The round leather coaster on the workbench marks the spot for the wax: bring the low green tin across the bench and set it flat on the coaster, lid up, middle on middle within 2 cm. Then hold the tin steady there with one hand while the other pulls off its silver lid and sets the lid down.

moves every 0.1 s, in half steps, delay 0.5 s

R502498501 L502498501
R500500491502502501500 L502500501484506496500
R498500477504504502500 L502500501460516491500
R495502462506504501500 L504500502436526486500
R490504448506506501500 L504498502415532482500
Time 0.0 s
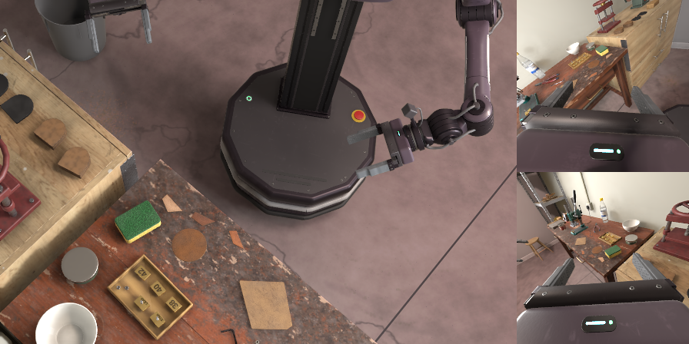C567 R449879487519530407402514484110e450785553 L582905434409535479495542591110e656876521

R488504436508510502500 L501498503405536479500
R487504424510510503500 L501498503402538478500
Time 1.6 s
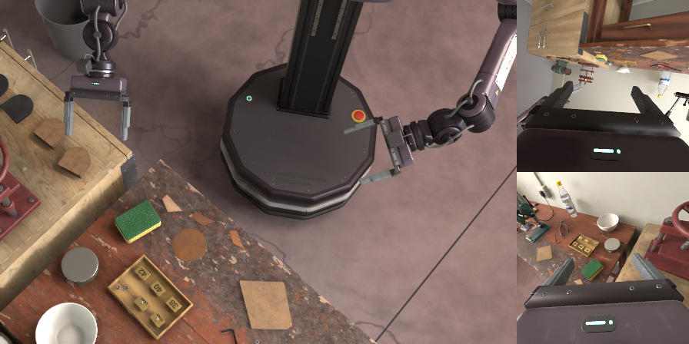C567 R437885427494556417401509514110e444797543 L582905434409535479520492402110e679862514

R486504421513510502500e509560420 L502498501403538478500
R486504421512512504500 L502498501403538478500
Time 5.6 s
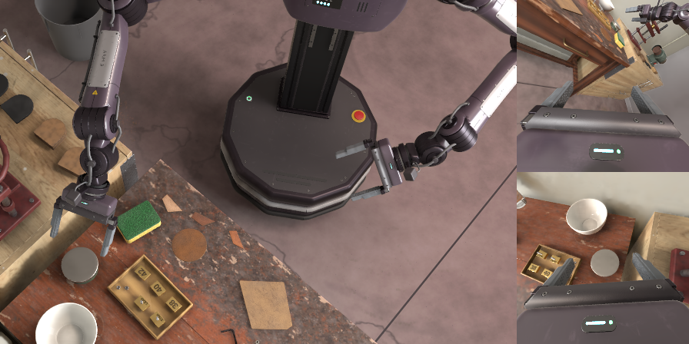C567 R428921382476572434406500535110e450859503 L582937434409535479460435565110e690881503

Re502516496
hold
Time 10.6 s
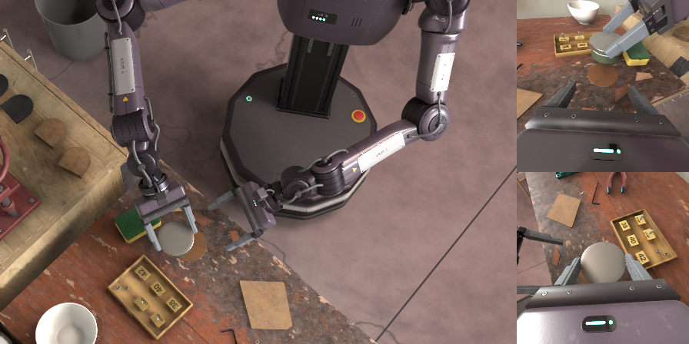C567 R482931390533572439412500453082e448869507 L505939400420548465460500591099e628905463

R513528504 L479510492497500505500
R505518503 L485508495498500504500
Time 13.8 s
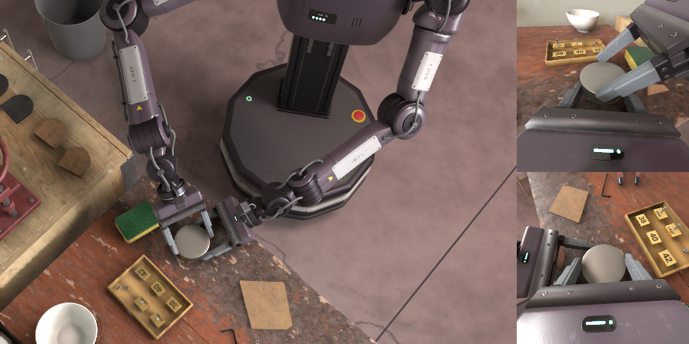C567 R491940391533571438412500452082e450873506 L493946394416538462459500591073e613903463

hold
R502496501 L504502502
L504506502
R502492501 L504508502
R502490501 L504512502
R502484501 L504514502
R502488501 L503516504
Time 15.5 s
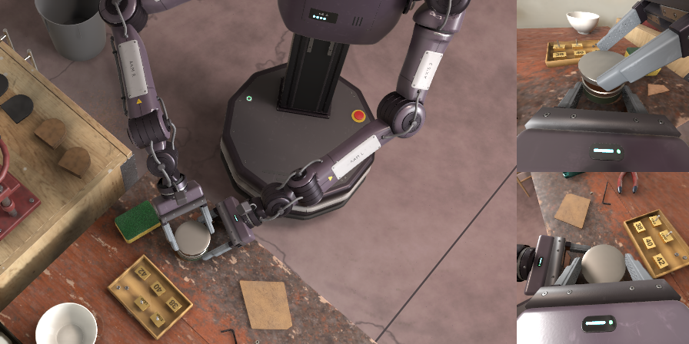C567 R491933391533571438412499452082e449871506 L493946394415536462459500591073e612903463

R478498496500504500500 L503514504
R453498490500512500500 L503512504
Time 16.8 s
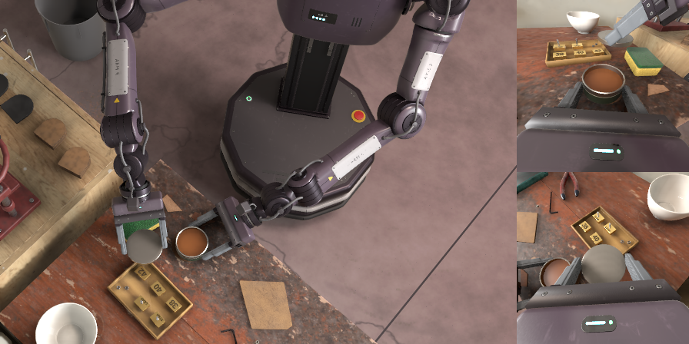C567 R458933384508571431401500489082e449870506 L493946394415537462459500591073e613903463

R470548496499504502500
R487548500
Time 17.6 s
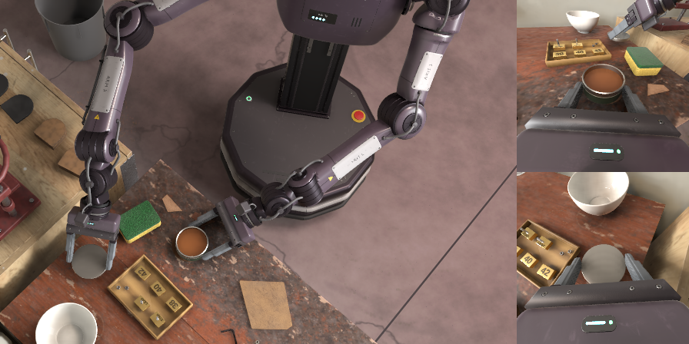C567 R431944378487571431402500518082e454875498 L493946394415537462459500591073e613903463

R501500503500500500518 L503500504501500498519
hold
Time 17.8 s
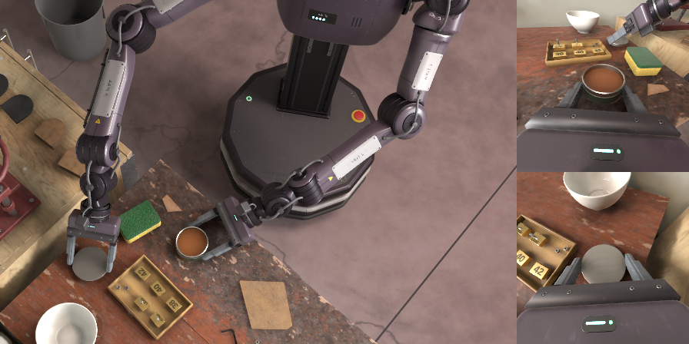C567 R431947378487571431402500518082e455876498 L493946394415537462459500591073e613903463

hold
hold
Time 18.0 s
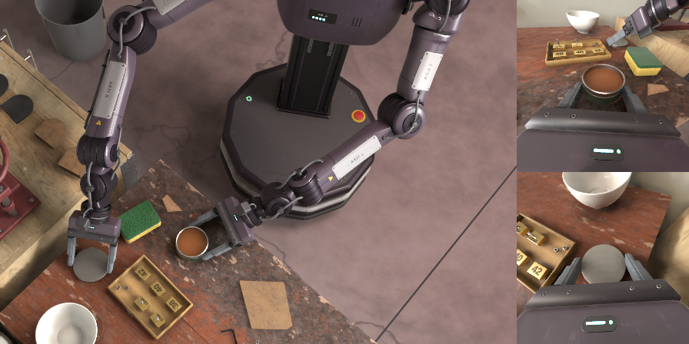C567 R431947378487571431402500518082e455876498 L493946394415537462459500591073e613903463

hold
hold
R504494502 L504496502
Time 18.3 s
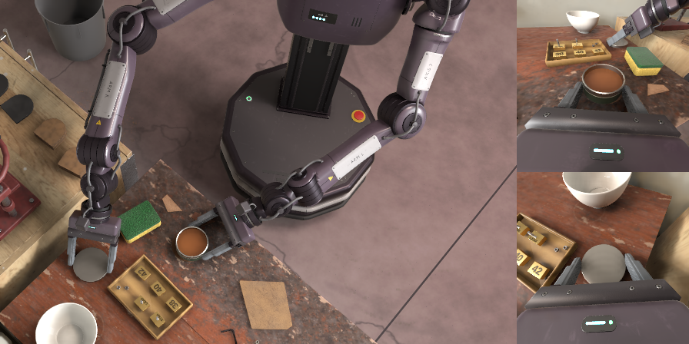C567 R431947378487571431402500518082e455876497 L493946394415537462459500591073e613903463

R504478506 L514490507
R504460513 L527482513
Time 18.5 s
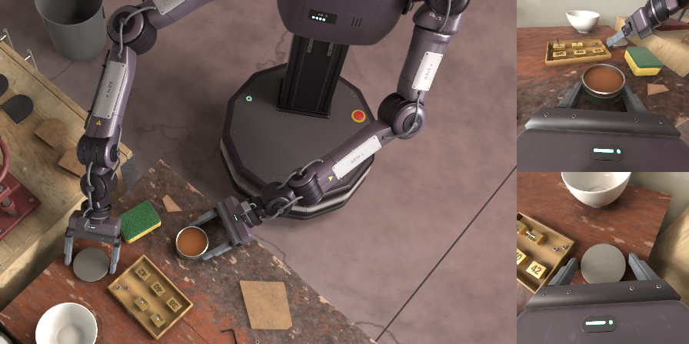C567 R431948378487572431402500518100e455876498 L493947394416538462459500591087e613903463

R508440524 L538476517502500496500
R509430531 L546472521504502491500e543506499
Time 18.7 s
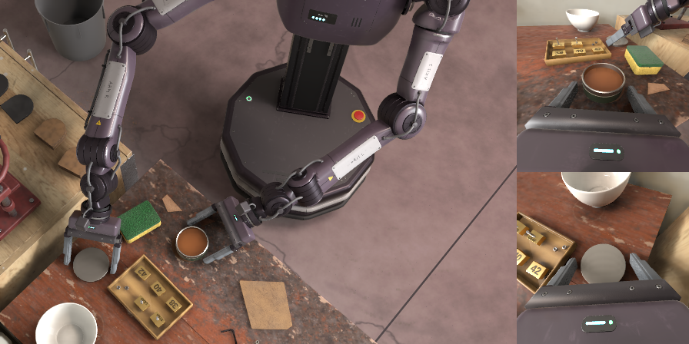C567 R431948378487571431402500518100e455876498 L493947394416538462459500591092e613903463

R509432536 L549466522506502483500
R509440536 L553464524509500478500
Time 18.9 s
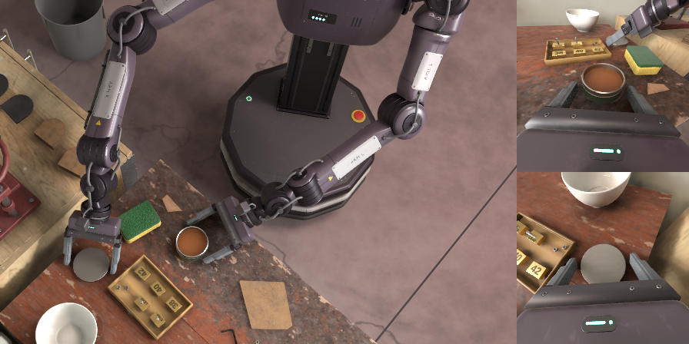C567 R431946378487571431402500518100e454876498 L494946394416538462459500591092e615904463

R507452530 L550462521509500478500
R506464523 L544468520510500480500
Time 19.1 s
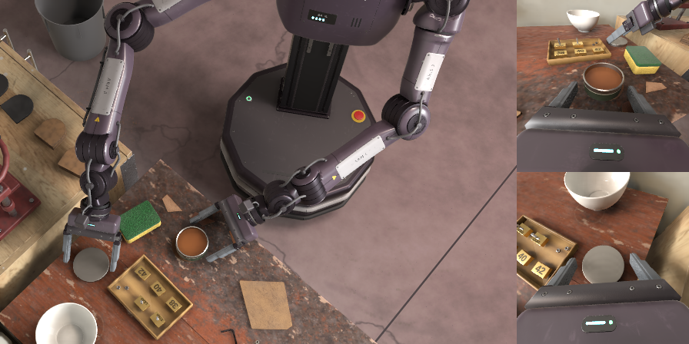C567 R431942380487571431402500518100e451873502 L497945396416539462459500591092e620905463

R504480513 L535472515508500484500
L528476512505500489500
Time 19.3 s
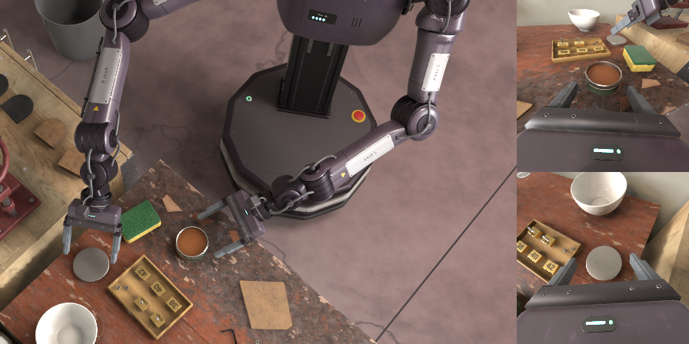C567 R432933384487571431402500518100e448870507 L503940399419546464460500592092e626905463

L517486506503500495500
hold
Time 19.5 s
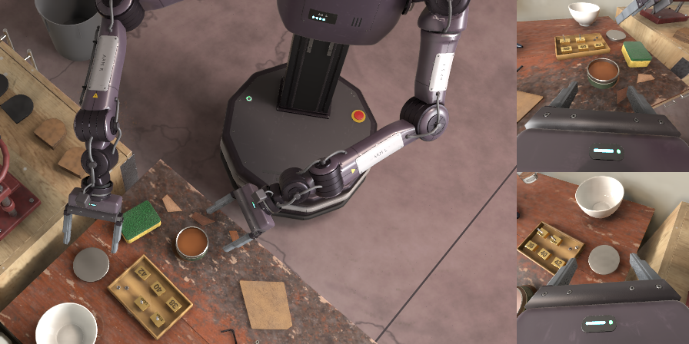C567 R433928387487571431402500518100e447867511 L508937400422552465459500591092e630904461

hold
hold
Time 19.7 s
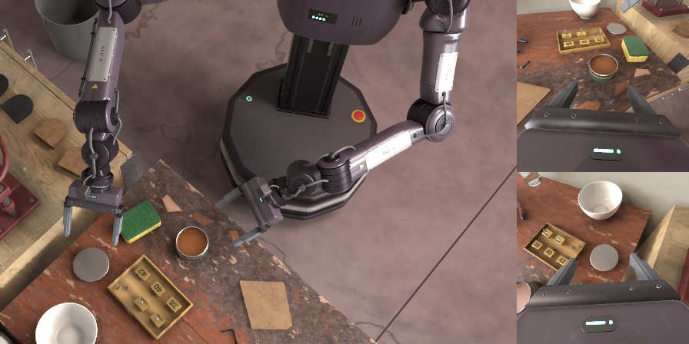C567 R433925389487571431402500518100e446866512 L513933403426559467459500591092e632903460

L501498503
hold
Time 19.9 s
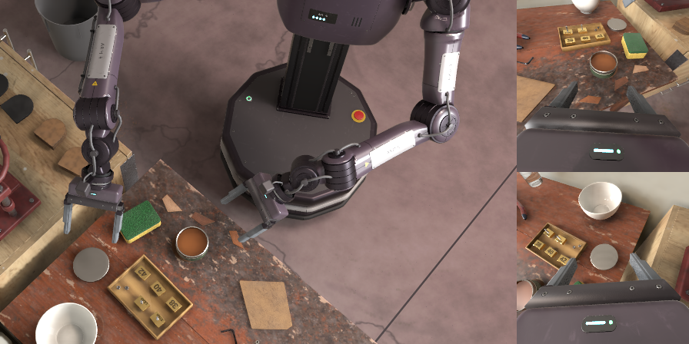C567 R433925389487571431402500518100e446866512 L515932403428561468459500591092e633902459

hold
hold
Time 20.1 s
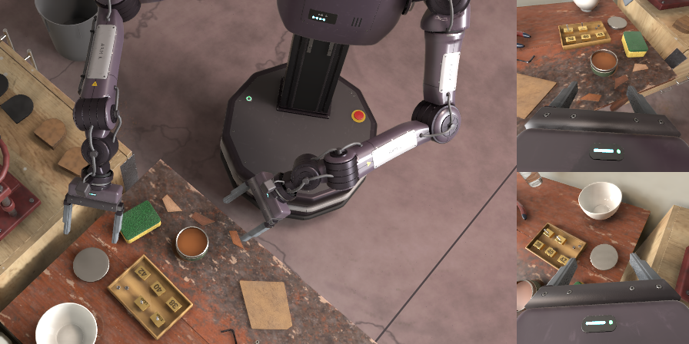C567 R433925389487571431402500518100e446866512 L515932403428562468459500591092e633902459

hold
hold
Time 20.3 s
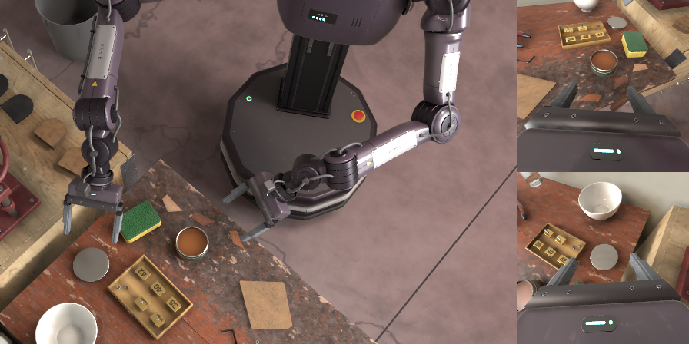C567 R433925389487571431402500518100e446866512 L515932403428562468459500591092e633902459

hold
hold
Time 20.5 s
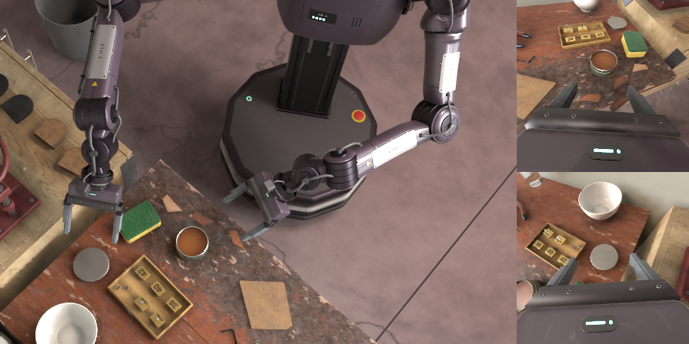C567 R433925389487571431402500518100e446866512 L515932403428562468459500591092e633902459

hold
hold
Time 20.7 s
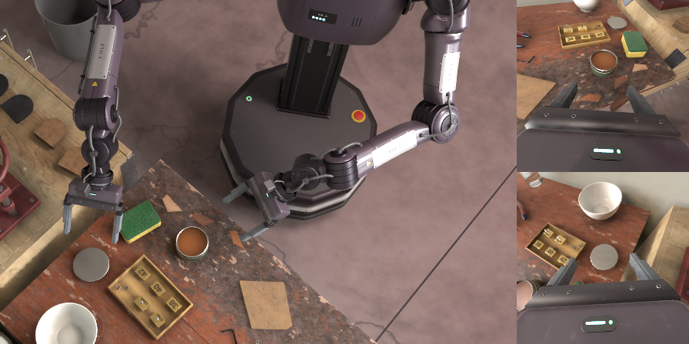C567 R433925389487571431402500518100e446866512 L515932403428562468459500591092e633902459

done
